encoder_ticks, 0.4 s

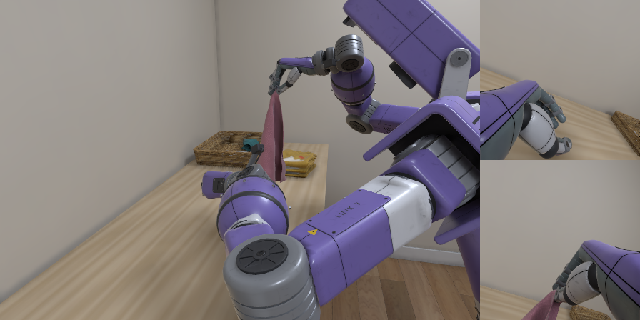R joints 113 24 -44 123 35 -103 58, 529 -30 1237, 55 17 -82, 82 9 57, 0, tips 13 40 125, 18 52 126, 3 50 126, -13 47 121. L joints 72 74 -52 131 20 -40 136, 541 172 1021, 48 -77 -42, -85 -53 0, 24, tips 15 -27 124, 21 -67 125, 4 -66 125, -13 -67 122. Torso joints 394. Base. Camera -14 726 1333, 64 -71 -30, -75 -66 -3
3332,2325,1552,3446,2443,875,2709,0,13,40,125,18,52,126,3,50,126,-13,47,121,2864,2885,1460,3540,2278,1590,3590,24,15,-27,124,21,-67,125,4,-66,125,-13,-67,122,394,0,0,2048

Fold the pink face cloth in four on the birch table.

3334,2324,1552,3445,2443,874,2709,0,17,66,114,20,35,119,5,42,121,-13,47,121,2863,2886,1461,3541,2276,1589,3591,24,15,-27,124,21,-67,125,4,-67,125,-13,-67,121,394,-5,6,1902
